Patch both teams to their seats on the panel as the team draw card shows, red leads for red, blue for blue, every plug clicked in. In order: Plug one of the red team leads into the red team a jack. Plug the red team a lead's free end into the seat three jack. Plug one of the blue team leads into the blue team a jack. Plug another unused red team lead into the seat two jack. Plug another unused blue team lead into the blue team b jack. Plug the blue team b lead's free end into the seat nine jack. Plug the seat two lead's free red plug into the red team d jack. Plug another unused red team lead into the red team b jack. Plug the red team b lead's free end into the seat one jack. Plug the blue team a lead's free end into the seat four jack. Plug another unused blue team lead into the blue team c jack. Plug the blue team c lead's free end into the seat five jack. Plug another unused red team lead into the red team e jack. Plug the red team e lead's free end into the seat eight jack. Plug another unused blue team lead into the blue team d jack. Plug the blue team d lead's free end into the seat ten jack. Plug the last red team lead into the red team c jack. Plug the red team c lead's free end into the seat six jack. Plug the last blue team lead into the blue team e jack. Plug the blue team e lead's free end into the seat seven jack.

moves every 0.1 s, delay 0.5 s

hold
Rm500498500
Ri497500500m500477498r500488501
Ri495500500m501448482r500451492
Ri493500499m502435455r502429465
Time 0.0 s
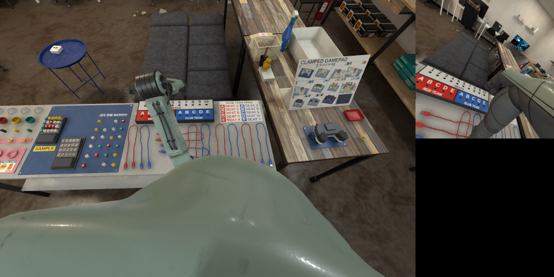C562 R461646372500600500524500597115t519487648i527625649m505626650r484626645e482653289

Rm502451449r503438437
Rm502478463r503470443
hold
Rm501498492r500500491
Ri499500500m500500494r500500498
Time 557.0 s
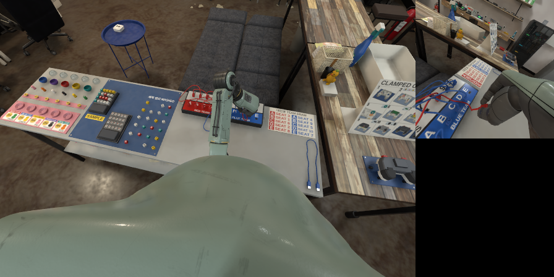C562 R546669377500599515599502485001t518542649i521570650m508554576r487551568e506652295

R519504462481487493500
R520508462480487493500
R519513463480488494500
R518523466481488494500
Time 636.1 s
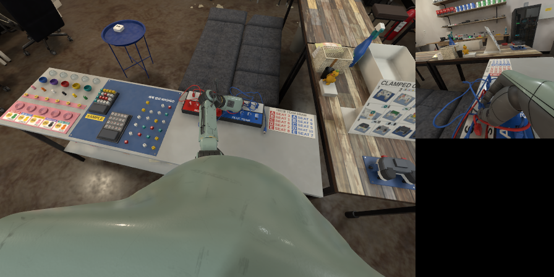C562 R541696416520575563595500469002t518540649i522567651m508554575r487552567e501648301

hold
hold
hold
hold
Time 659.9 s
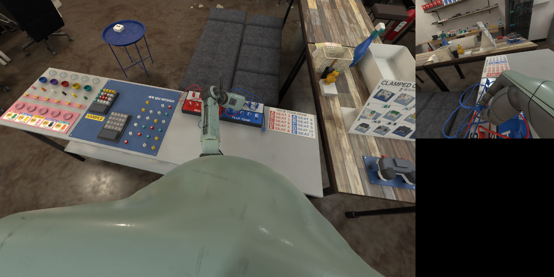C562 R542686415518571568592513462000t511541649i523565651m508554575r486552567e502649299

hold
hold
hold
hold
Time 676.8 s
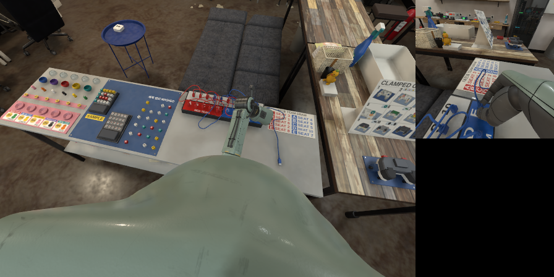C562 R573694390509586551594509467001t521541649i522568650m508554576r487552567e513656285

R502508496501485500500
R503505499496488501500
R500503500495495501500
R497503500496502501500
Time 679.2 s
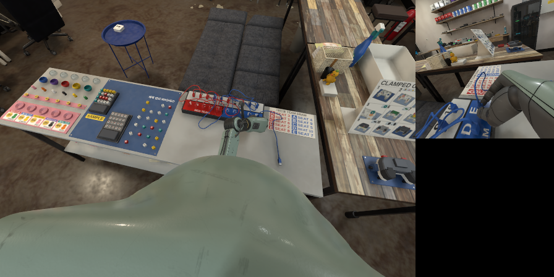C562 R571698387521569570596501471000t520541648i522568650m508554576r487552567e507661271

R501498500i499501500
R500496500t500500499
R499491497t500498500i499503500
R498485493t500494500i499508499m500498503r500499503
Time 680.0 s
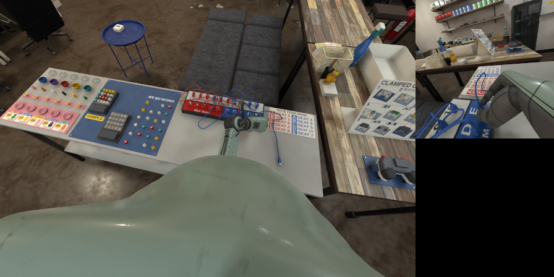C562 R570696387521569569596501471005t520538648i521570651m508554576r487552567e507661270

R498461471492499502500m500500503r500498505
R505465469484497502500m500500503
R514478469479495503500
R521493468476495504500m500500503r500500501
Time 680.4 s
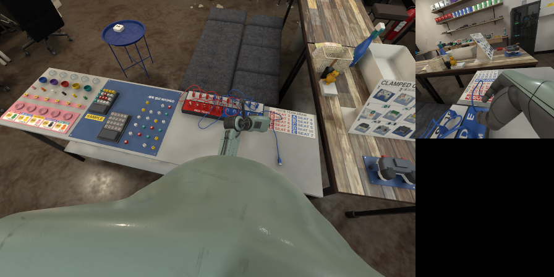C562 R569686380521569569596501471013t520533648i521579650m508552583r487550573e506662266

R523502469475496504500
R522507470475496504500
R521509472476495504500
R521510473476495503500
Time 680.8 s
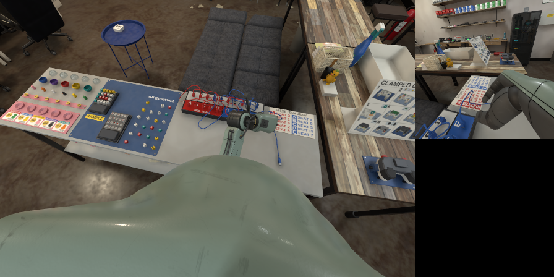C562 R570670364515583554597498475011t520535648i521577650m508552588r487548579e507662264

R520512473475496503500
R520514473476496503500
R520516473477496503500
R520517473478496503500
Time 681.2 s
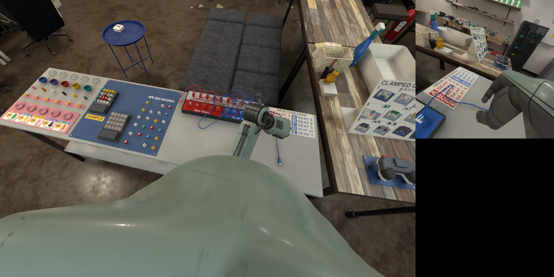C562 R578672351508596526598497482011t520535648i521577650m508552590r487549580e511661269

R518518475481497503500
R516518478485498502500
R512517482490498501500
R508514486495499500500
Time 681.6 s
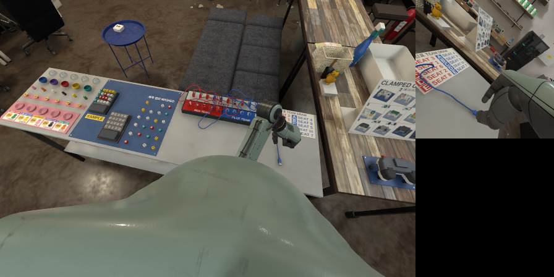C562 R587678337502599490599497490011t520535648i521577650m508552590r487549580e516659274

R504507492
hold
hold
hold
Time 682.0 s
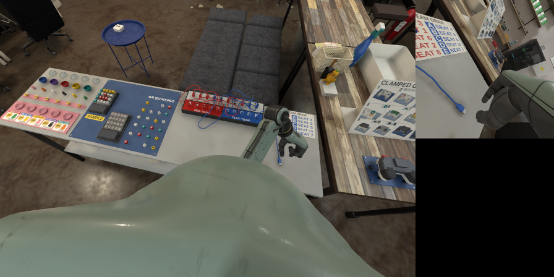C562 R594686325498593464600500495011t520535648i521577650m508552590r487549580e520658276

hold
R499510506493500500500
R498520512486501499500
R498522515484501499500
R499519513484501499500
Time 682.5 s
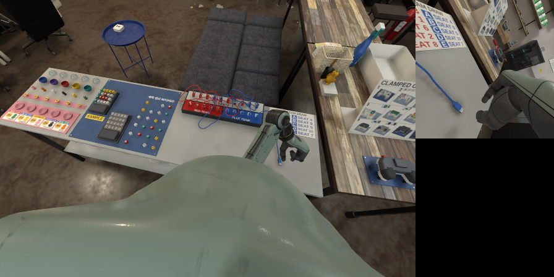C562 R596689322498592461600500495011t520535648i521577650m508552590r487549580e520658274

R499518510485500499500
R499518508486500499500
R499518506488501499500
R499517505492500499500
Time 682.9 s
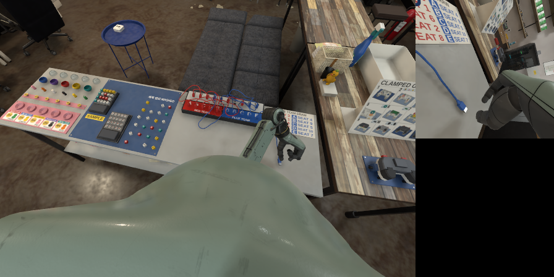C562 R596694325498586449600498494011t520535648i521577650m508552590r487549580e521657279

R499515502495500499500
R500512500
R500509500
R500505500
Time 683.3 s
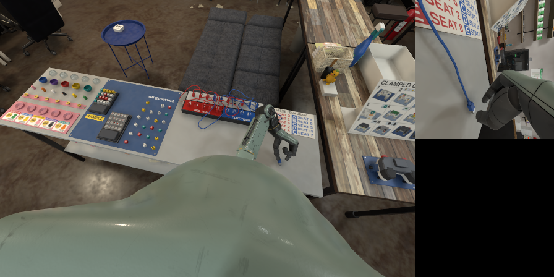C562 R595702329499571430600496494011t520535648i521577650m508552590r487549580e525651291

hold
hold
hold
Rt501504500i500497500
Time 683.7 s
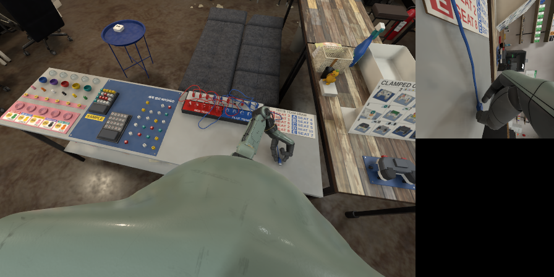C562 R595708329499566425600494494011t520535648i521577650m508552590r487549580e527647297

Ri500496500
hold
Rt501504500i500496500
Rt502504500i501496500
Rt502504500i501496500
Rt502504500i501495500
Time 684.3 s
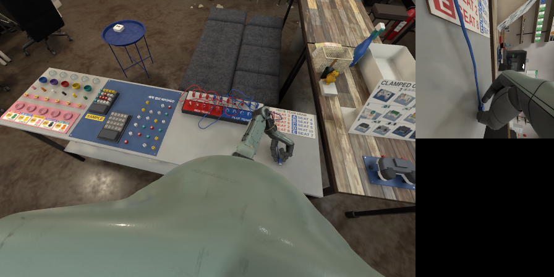C562 R595708329499567425600495494009t518536648i521576650m508552590r487549580e527647297

Rt501501500i500498500
Rt501508498i501491497m500500498r500500498
Rt503516495i503484494m500499496r500500496
Rt503520493i503480492
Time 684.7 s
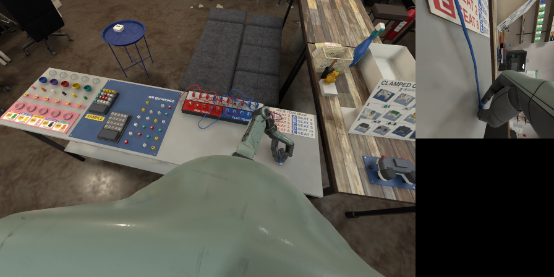C562 R595708329499567425600494494003t518540649i521572650m508552590r487549580e527647297

Rm500500496r500500496
Ri503482493m500500496r500500497
Rm500500496r500500497
Rt503519494i504480493m500500496r500500497
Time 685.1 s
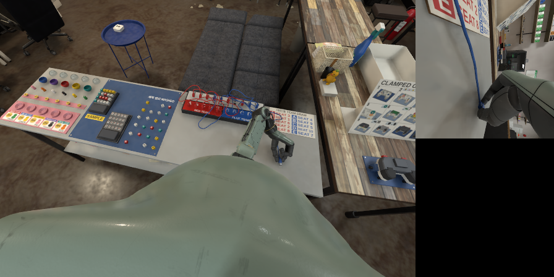C562 R595708329499567425600494494001t518541649i521571650m508552589r487549579e527647297

Rm500500496r500501497
Rm500500496r500501497
hold
R500501500i502480492m500501497r500501497
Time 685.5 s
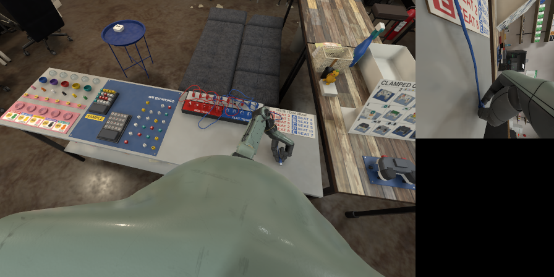C562 R595708329499567425600494494000t518543648i521570650m508552584r487549574e527647297

R500495501
R500485501
R497474505504501500500t503515495i502485494m500502499r500502499
R493468512508502499500t503511497i502489496
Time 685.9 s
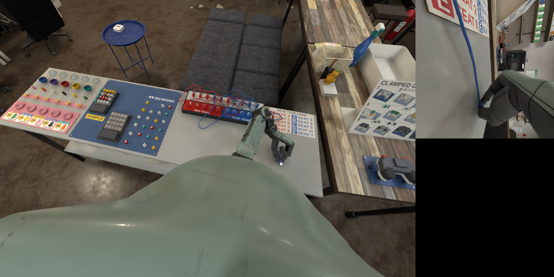C562 R595708329499567425600494494000t518543648i523570650m508552579r487550570e527647297

R487469524512503498500t503513496i502486495
R480474536515504498500t503515495i503484494
R476479542517505498500t503517494i503482493
R475482544518506498500t503519493i503480492
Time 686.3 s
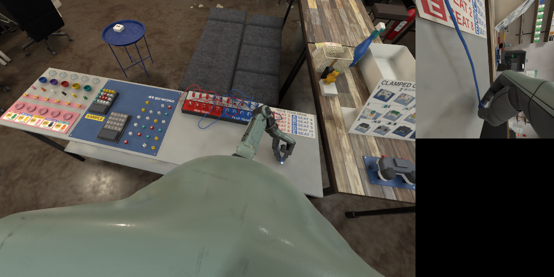C562 R595703330499567426600494494000t518542648i521570650m508553576r487550568e526648296

R474483545519506499500
R473485544520506499500i503481493
R472486544520506500500
R472488543520507500500
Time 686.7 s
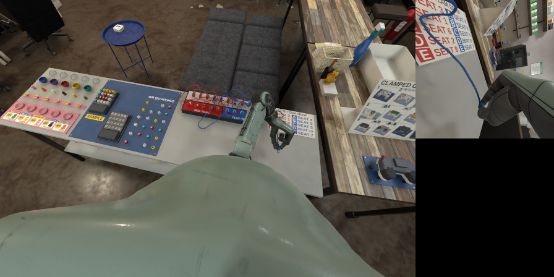C562 R588691343498581442599493487001t519542648i522570650m509554576r487552567e524648297

R471489544520507501500
R470491543520507501500
R470492543519507501500
R470494542518506502500
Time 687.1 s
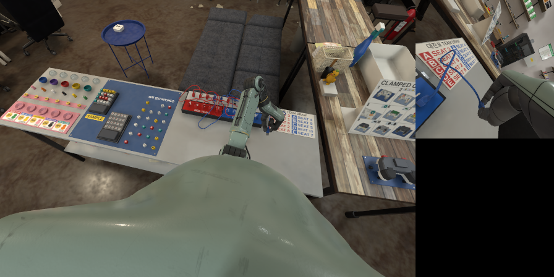C562 R576685364497595469597496477001t518543648i521570650m509555576r487552567e521644304

R470496541517506503500
R472498539516506503500
R476502533513505502500
R479505527510503501500
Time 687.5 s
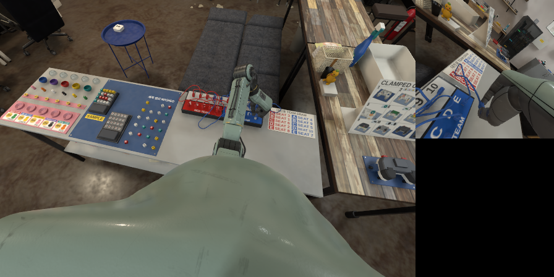C562 R563680385495600499594505466000t518543648i521570650m509555576r487552567e517641310

R486511518507502501500
R493516509505502501500
R498512503503501501500
Rt503514496i503485495
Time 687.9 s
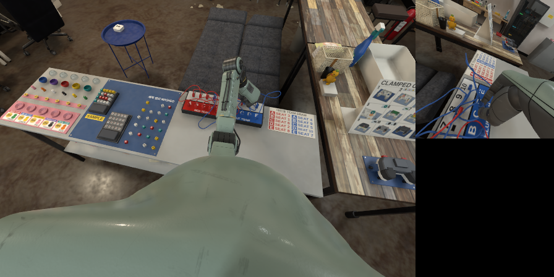C562 R550679404493597524590517460000t518543648i521570650m509555576r487552567e512637315

Rt503512496i502486495
R500500499t502508498i501491497
Rt502508498
hold
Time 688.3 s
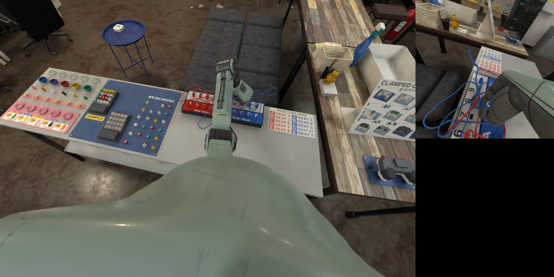C562 R545684412493594533588522458000t518543648i521570650m509555576r487552567e510635317

R500500500
hold
hold
hold
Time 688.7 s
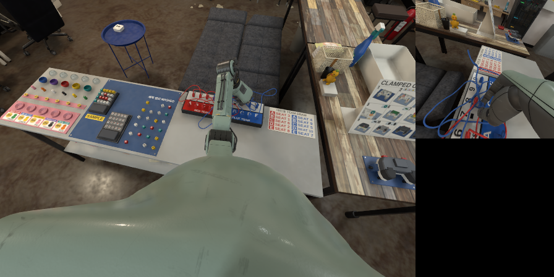C562 R545685412492594534588522459002t519542648i521570650m509555576r487552567e510636317

hold
hold
hold
hold
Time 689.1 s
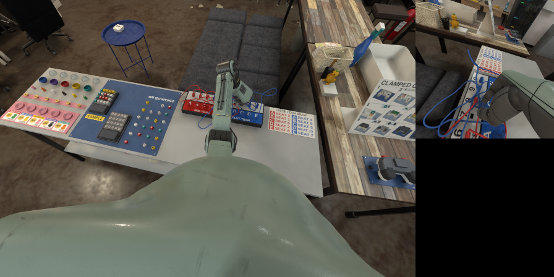C562 R545685412492594534588522459002t519541649i521570650m509555576r487552567e510636317

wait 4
R499502501500497499500
R499504503501494498500
R498505503
R497505502
R498504502
hold
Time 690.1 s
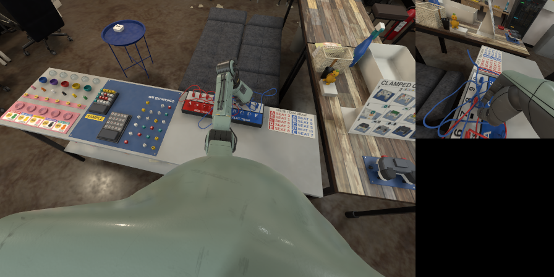C562 R545685412492594534589522459002t519541649i521570650m509555576r487552567e510636317

hold
Rt500509497
hold
hold
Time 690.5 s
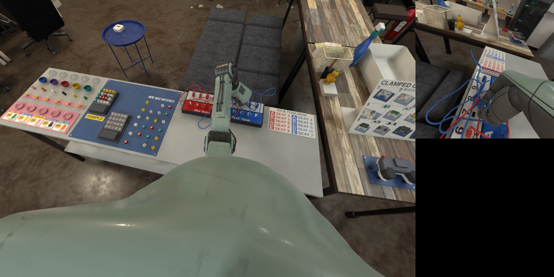C562 R544687413492594534591521464002t519541649i521570650m509555576r487552567e509637316

hold
hold
hold
hold
hold
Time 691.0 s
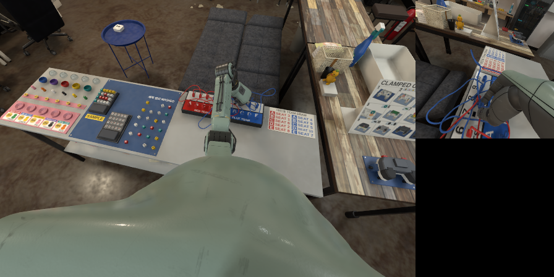C562 R544687413492594534591521464002t519542648i521570650m509555576r487552567e509637316

hold
hold
hold
Rt501510497i502490497
Rt501511497
hold
Ri501489497
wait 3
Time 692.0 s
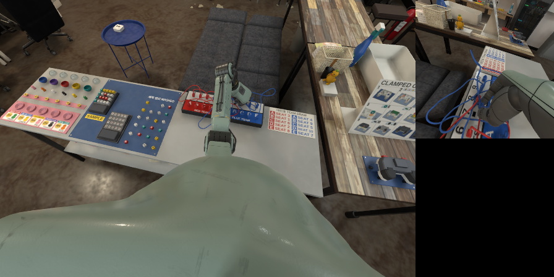C562 R544687413492594534591521464002t519542648i522570650m509555576r487552567e509637316

hold
hold
hold
hold
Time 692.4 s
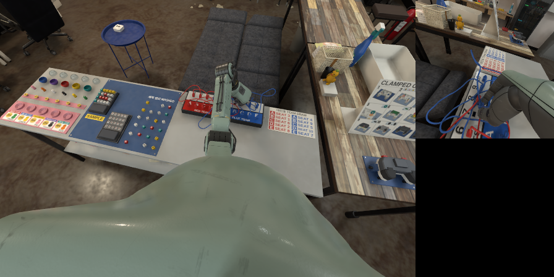C562 R544687413492594534591521464001t518542648i521570650m509555576r487552567e509637316

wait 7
R500504503500501500500i502488496
R499509505499502501500t501511497i502487496
R498510506
R498509505
R498509504
R499508503t502513496i502487495
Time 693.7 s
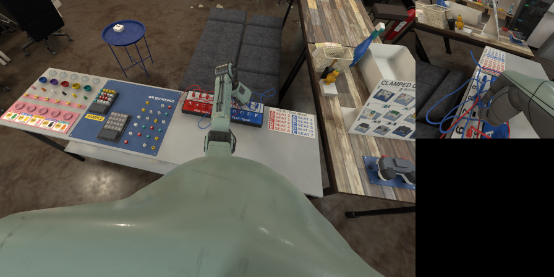C562 R544687413492594534591521463001t518542648i521570650m509555576r487552567e509637316

R500504501
hold
hold
hold
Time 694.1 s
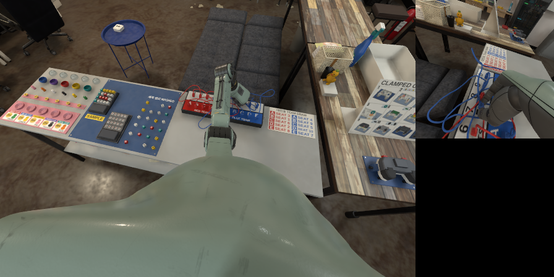C562 R543692416492594533590521462002t518542648i521570650m509555576r487552567e509634319

hold
hold
hold
hold
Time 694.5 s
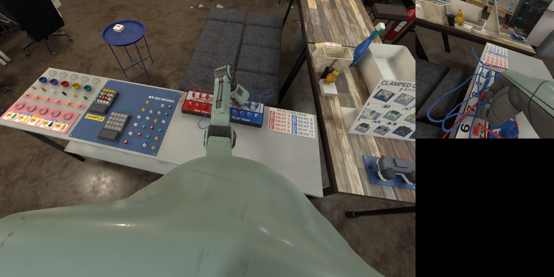C562 R543694416492594534590521462001t518542648i521570650m509555576r487552567e509633320

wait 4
R500501501501499499500t503515496i503485495
R501503502501497499500t503518495i503483494
R501503503i503482494
R501503504t503518494
R502503505
R503502504t503522492i504477491
R503502503500500499500t504526490i505474489
R503502502502500496500t504529488i505470487
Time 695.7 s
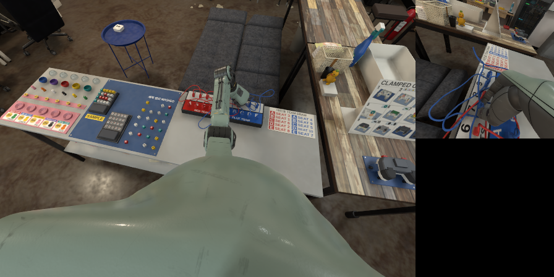C562 R543694417492594534591521464001t519542648i522570650m509555576r487552567e509634319

R500503500504501491500t505533486i507467484
R496503499506502486500t505536484i507464482
R495504497509504484500t505538482i507462480
R494505495512505485500
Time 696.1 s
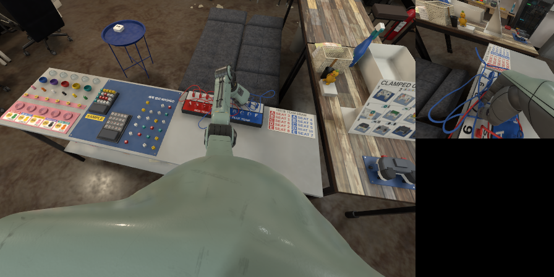C562 R544695418492594534591520464000t519543649i521570650m509555576r487552567e509632321

R495507494512503489500
R497507493512500493500
R499509492512494496500
R501510493511488497500
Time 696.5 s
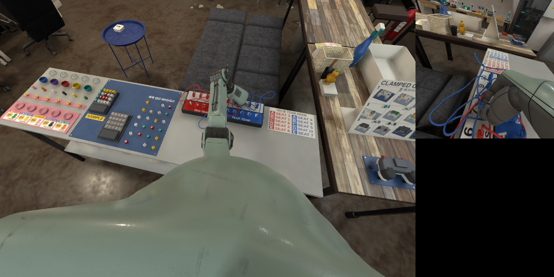C562 R544695419504592539592511463000t519543648i521569650m509555576r487552567e506635318

R502509495507486498500
R503506498503488499500
R501506499501495500500
R498505500500502500500
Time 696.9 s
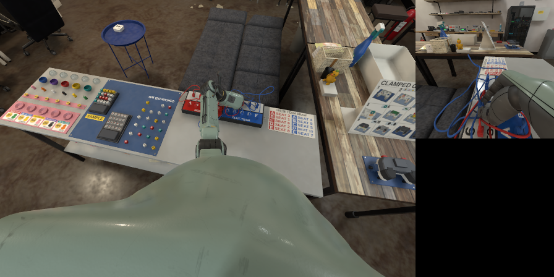C562 R542695417521581555592503461000t519543648i522570650m509555576r487552567e501643309

R496505501499505500500
R495505501499505500500
hold
hold
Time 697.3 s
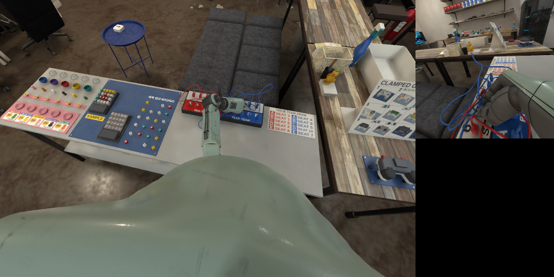C562 R542697416511574567598504479000t521543648i522569650m509554576r487552567e502652295

hold
hold
hold
R500505502497503501500
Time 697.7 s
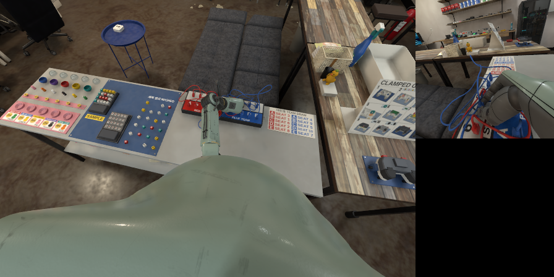C562 R541697416515574566596504473000t520543648i522570650m509555576r487552568e501651298

R502506503494506502500t504537483i507463481
R501507502497505499500
R500509501500502497500t505536484i507464482
R501510501498501500500
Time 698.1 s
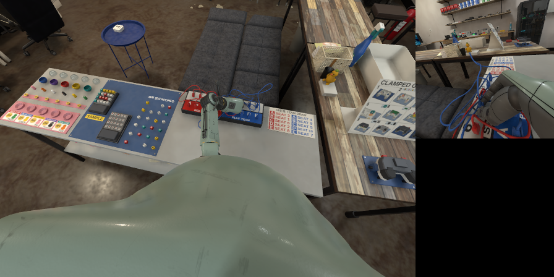C562 R541697416516574566596503473000t520543648i522570650m509555576r487552568e501650298

R502510502495501503500
R502510502495501503500
hold
hold
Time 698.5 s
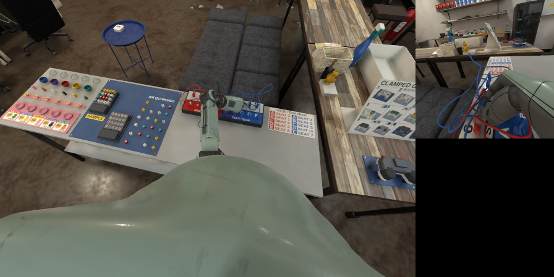C562 R542697417519576563595503469000t519543648i522569650m509555576r487553568e501648302

Rt504535485i507465483
R501511501499501500500t504537483i507463481
R500511501500501499500
R499511500501501498500t505538482i508462480
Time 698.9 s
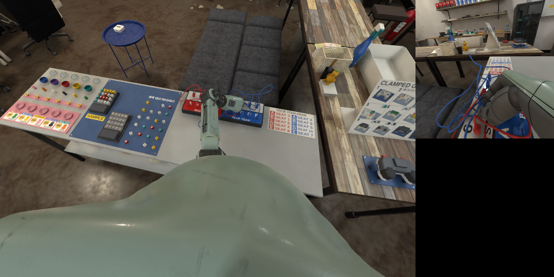C562 R542697417517578561595503469000t520543648i522569650m509555576r487553568e502647304

R499512499502501497500
R498513498502501497500
R499514498501501499500
R501514499500501501500
R501513500498501501500
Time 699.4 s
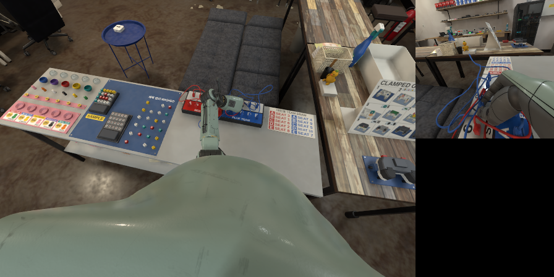C562 R542697417518577561595503469000t520543648i522569650m509555576r487553568e501648303

R500513501496501500500
hold
R500513501498501500500
hold
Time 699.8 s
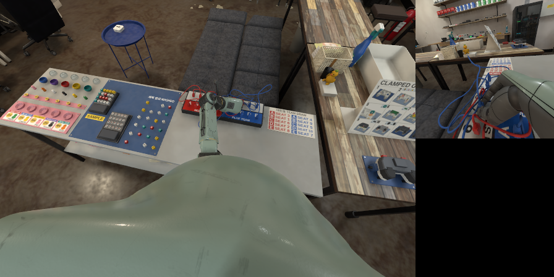C562 R541697417520573565595501469000t520543648i521569650m509555576r487552568e501649301

hold
hold
R499514500499501500500t505540480i509460478
R499515500500501500500t505541480i509459478
